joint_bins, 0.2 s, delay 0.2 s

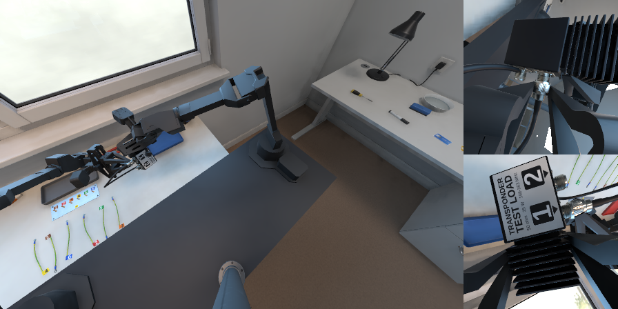R joints 65 21 83 -27 42 65, 355 23 248, 51 40 -76, -33 91 25, 60. L joints 31 40 88 83 102 157, 322 78 233, -71 -71 3, 21 -17 96, 19. Camera -154 -44 752, 41 -34 -85, -64 -77 0

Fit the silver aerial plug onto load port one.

129 128 128 128 127 130 191 128 128 128 127 131 129 35
